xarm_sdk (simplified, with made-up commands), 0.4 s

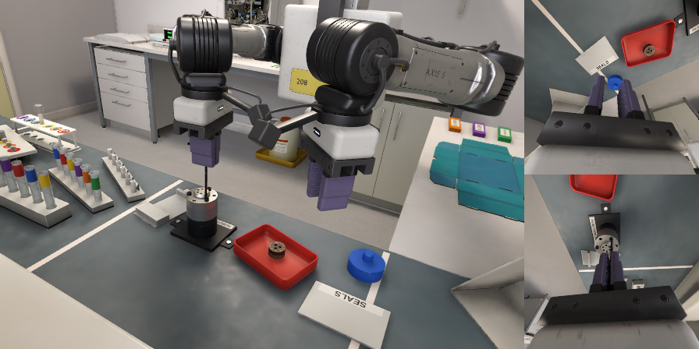R 661 29 172, 0 0 -100, 99 16 0, 3. L 681 247 189, 0 0 -100, -68 -73 0, 24. Base. Camera 1070 363 414, -78 -43 -46, -51 86 6
right.set_servo_cartesian([661.5, 28.7, 171.9, -180.0, -0.1, 99.5])
right.set_gripper_position(31)
left.set_servo_cartesian([681.0, 246.9, 189.0, -179.9, 0.1, -42.7])
left.set_gripper_position(217)
base.move(0.0, 0.0, 0.0)

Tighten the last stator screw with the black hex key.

right.set_servo_cartesian([661.7, 28.7, 171.7, -180.0, -0.1, 149.9])
right.set_gripper_position(0)
left.set_servo_cartesian([681.4, 246.9, 188.8, -179.9, 0.1, -42.7])
base.move(0.0, 0.1, 0.0)
